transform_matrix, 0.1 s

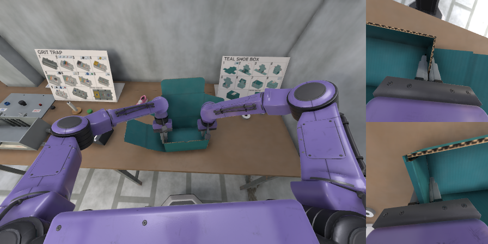R 492 -150 850, 1 -4 -100, -4 100 -4, 15. L 453 81 863, -43 -2 -90, -5 100 0, 6. Base. Head -3 56. Camera 117 -3 1537, 56 -3 -83, -5 -100 0
right matrix: -0.999 -0.042 0.012 0.492 -0.043 0.998 -0.039 -0.150 -0.010 -0.040 -0.999 0.850; gripper: 0.015
left matrix: -0.901 -0.052 -0.430 0.453 -0.047 0.999 -0.024 0.081 0.431 -0.002 -0.902 0.863; gripper: 0.006
base: 0.000 0.000 0.000
head: -0.049 0.981

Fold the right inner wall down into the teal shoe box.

right matrix: -0.999 -0.040 0.007 0.494 -0.041 0.998 -0.045 -0.152 -0.005 -0.046 -0.999 0.839; gripper: 0.014
left matrix: -0.884 -0.054 -0.464 0.451 -0.048 0.999 -0.025 0.082 0.464 0.000 -0.886 0.859; gripper: 0.000
